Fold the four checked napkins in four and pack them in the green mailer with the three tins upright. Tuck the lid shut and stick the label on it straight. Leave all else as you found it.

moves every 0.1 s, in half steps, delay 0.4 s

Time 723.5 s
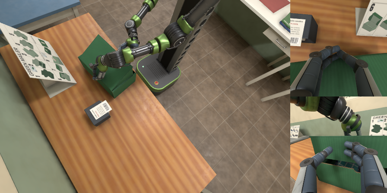C570 R488685381455500411411500545028t500477646i512523646m488521646e544657506 L445697347453582467442500582000t500504645i512495646m488495646e559642389

R499500498
R500506500499500503500m500510502
R500512500497500504500
R500516500495500504500m500510502
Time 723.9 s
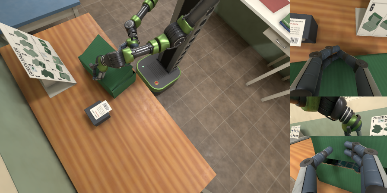C570 R488685381455500411411500545029t500477646i512523647m488521647e544657506 L445697347453582467442500582000t500504645i512495646m488495646e559642389

R500516500494500505500m500510502
R500518500494500505500
R500518500494500505500
R500518500494500505500m500510502
R500518500494500505500
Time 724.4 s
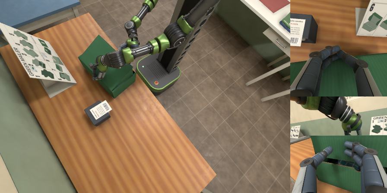C570 R489687381455498411411499545029t500477646i512523647m488522647e543657505 L445697347453582467442500582000t500504645i512495646m488495646e559642389

R500516500494498505500
R500516500495498504500
R499514498495498504500
R499512498
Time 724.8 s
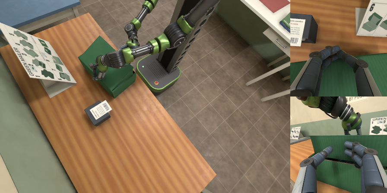C570 R489690382455493411411498546029t500477646i512523647m488523647e542657504 L445697347453582467442500582000t500504645i512495646m488495646e559642389

hold
Rm500508501
Rm500507501
hold
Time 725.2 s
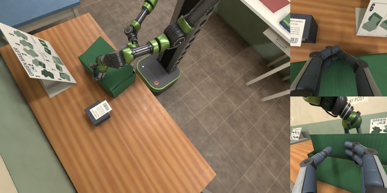C570 R489693382455489411411496545030t500477646i512523647m488524647e541657502 L445697347453582467442500582000t500504645i512495646m488495646e559642389

Rm500506501
hold
R506494504m500505502
R513492509503500496500
R518490516505500496500m500504502
R520490519506500493500
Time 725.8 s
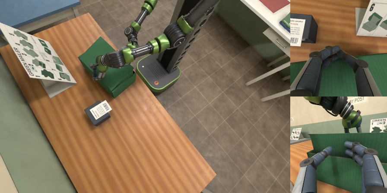C570 R489694382455489411411496545030t500477646i512523647m488525646e541657502 L445697347453582467442500582000t500504645i512495646m488495646e559642389

R519488517506500493500m500503501
R518486516507498492500t500501500m500501500
R515484513507500492500t500504499i500497499m500494498
R510482513509500491500t500507498i500495499m500490497
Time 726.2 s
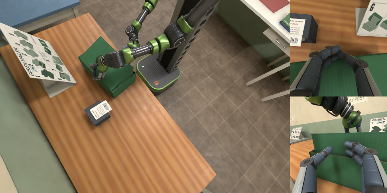C570 R491693384455491411411497546030t500477646i512523647m488525647e543657505 L445697347453582467442500582000t500504645i512495646m488495646e559642389

R506480508511502490500t500501500i500499500m500497499
R503476505514502487500t500503499i500497499m500497499 L503498501
R500472504516504486500t500498501i500501501m500501501 L503494501
R499470503516504483500t500503500i500498500m500498500 L502488499499500503500
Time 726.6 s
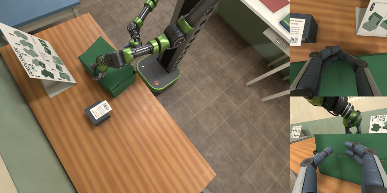C570 R493691386455498411411499545025t500480645i512521646m488522646e546656510 L445697347453582467442500582000t500504645i512495646m488495646e559642389

R499468503518506482500t500501501i500499501m500498501 L503482496
R499466503518506482500t500501500i500499500m500499500 L504478494497502504500
R499468503518506482500t500504499i500496499m500496499 L506472493497502504500
R496470502518506482500t500503500i500495500m500495500 L505468491498502505500
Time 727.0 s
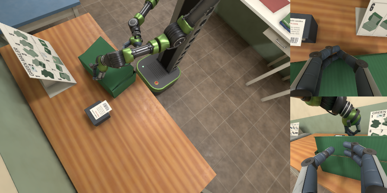C570 R493687387453509412412502547022t500481645i512520646m488520646e548656514 L446697347453582467442500582000t500504645i512495646m488495646e559642389

R494474501521506483500 L506464490498502505500
R491476500522504485500t500502501i500497501m500496501 L508464489
R489478501523504487500t500501500i500499500m500499500 L510462489497504504500
R485478501523504489500t500505499i500497499m500497499 L512464488
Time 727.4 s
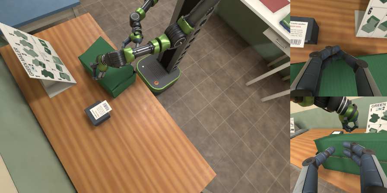C570 R493683387452523415414506550015t500484644i512516646m488517646e549655516 L446693346451580466443500582000t500504645i512495646m488495646e561643389

R481480498524504491500t500501500i500499500m500498500 L515470489499504503500
R476482496524504491500t500504499i500496499m500496499 L517476490
R472484493524504491500t500499500i500501500m500501500 L519484489498502501500
R470486492524504491500t500503499i500498499m500498499 L520488486497502499500
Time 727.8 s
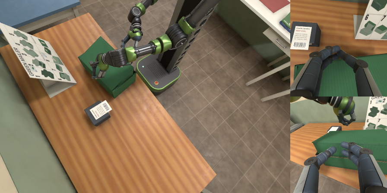C570 R491679387453537420415506553010t500486645i512514646m488514646e549656514 L447687344449579466445500583000t500504645i512495646m488495646e562643389

R470488492524504491500t500501501i500498501m500498501 L521492483496504497500
R472490491523502492500t500503501i500497501m500497501 L520496482495504498500
R472494491520502491500i500497501m500497501 L521498479492506497500t500501500i500500499m500500499
R473498489518504491500t500504500i500495500m500495500 L521500479490508498500t500504500i500498500m500498500
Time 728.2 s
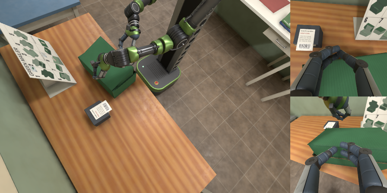C570 R486677386453550427417503555007t500488644i512512646m488512646e545657509 L450684342448579467446500584000t500504645i512495646m488495646e564644388

R473502489516504492500t500504500i500495500m500495500 L521498475488510497500t500507501i500495501m500495501
R473504489514504491500t500503499i500497499m500497499 L521498470484510499500m500495501
R474506488512504492500t500506498i500495498m500495498 L522498467479512499500i500496501
R477506489510504493500t500510495i500492496m500492496 L521498466478514500500t500503500i500497500m500497500
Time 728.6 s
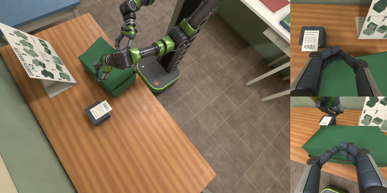C570 R481676385455561435418501557000t500491645i512509647m488508647e541657501 L453683339448578465449504586000t500505645i512495646m488495646e565645387

R482508491508504494500 L522496463475518499500
R485508492506502495500t500503499i500498499m500497499 L521494461473520499500t500502500i500498500m500498500
R492512497t500500501i500499500m500499500 L521494461471522498500
R498514501 L523494460468522498500t500501500m500498500
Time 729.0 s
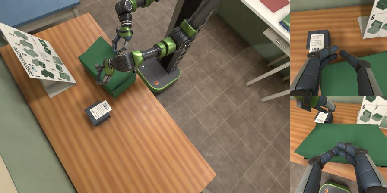C570 R477678383457568441419500559000t500496644i512504646m488504646e536657495 L456683333446575461455513588004t500511646i512490647m488490647e567645386

R503516505t500501500i500499500 L523492460468524498500i500499500
R505516506t500502499 L521492461468526498500t500501500i500498500
R505518506 L521490461466528498500t500501500m500499500
R505518506i500498499 L522492463466528498500t500502500m500499500
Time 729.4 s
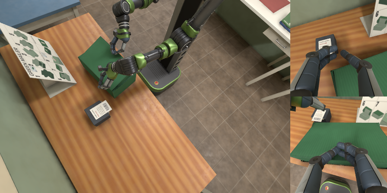C570 R475680382458571443420500560000t500495645i512505646m488504646e534657493 L459683326441568456466528590008t500513646i512488647m488488647e569645385

R505516506 L521492466465530497500t500501500m500499500
R505516506 L523492469465530497500t500501500i500499500m500498500
R505516506 L524492471464532495500t500501500
R505516506 L525494473464534495500i500498500
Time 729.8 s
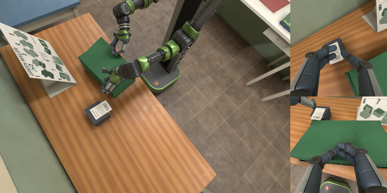C570 R475682382458571443420501560000t500496645i512505646m488504646e535657494 L463681319435560453480545587011t500514646i512487647m488487647e570646384

R504516505 L526496475466534494500t500501500
R504516505 L525498479466536494500t500502500m500499500
R504516505m500498499 L527500483468536493500i500499500
R504514503 L526500485468536493500i500499500m500498500
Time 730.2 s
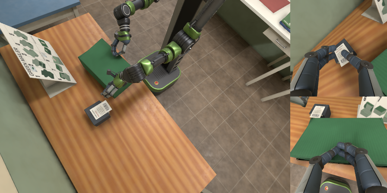C570 R476685383458570443420500560000t500496645i512505646m488504646e536657495 L466680314428552455496563578013t500516646i512486647m488485647e572646382

R504512503 L527502487470536492500i500499500
R504512503 L528502489470536492500t500501500i500498500
R504512503 L530504493472536491500i500499500
R504512503 L531506494473534490500t500502500i500498500m500499500
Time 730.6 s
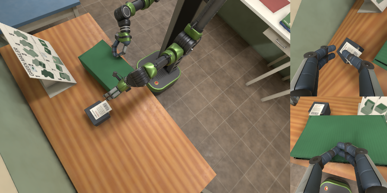C570 R476688384458571443420500560000t500496645i512505646m488504646e537657496 L470680311421547461514576564016t500517646i512484647m488484647e574646381

R504512503 L531506496475534490500t500501500i500499500
R502512504 L531506496477534489500t500501500i500499500m500498500
R502510504 L530506497478532491500i500499500
R501508502 L530508499480530492500t500501500
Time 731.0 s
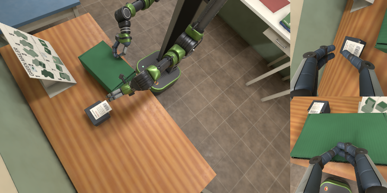C570 R477690384458571443420500560000t500496645i512505646m488505646e537657496 L475681309416545471529584546018t500518646i512483647m488483647e576647380

R501506502 L529508502482530491500t500501500i500499500
R501506502 L529508502483528492500t500502500i500498500m500499500
L528508502485526492500
R502504504 L528508502488524493500m500498500
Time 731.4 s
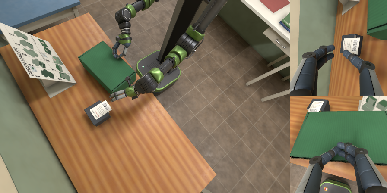C570 R477692384458571443420500560000t500496645i512505646m488504646e537657496 L480682308414547481541587528021t500519646i512482647m488481647e577647379

L525508501489522492500t500501500
L523506502490518494500t500501500i500499500
R501502502 L521506503490516494500
L520504504493514494500
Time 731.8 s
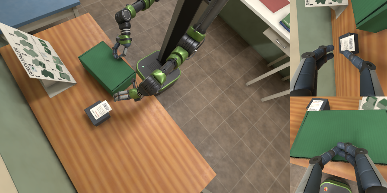C570 R477693384458570443420500560000t500496645i512505646m488504646e537657496 L484684309414550490548587513024t500521646i512480647m488480647e579647379

R501500502 L512502503
hold
hold
hold
